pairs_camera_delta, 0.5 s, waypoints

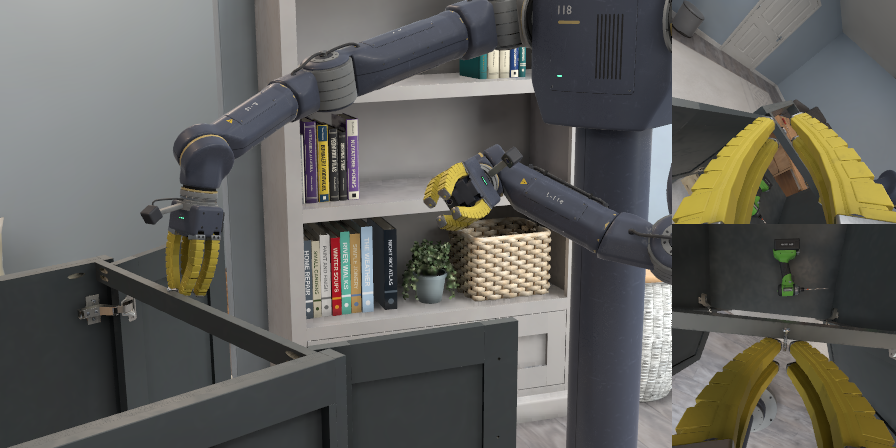R -255 117 1696, -13 99 10, -63 -16 76, 9. L 171 -26 1586, -47 28 -84, -52 -85 2, 17. Camera 1341, -3 -97 -23

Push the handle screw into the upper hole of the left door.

R: position x=+0 y=-1 z=+0 rotation rx=+0.0 ry=-0.1 rz=+0.0 grip=-9 | L: position x=+0 y=+0 z=+0 grip=-1
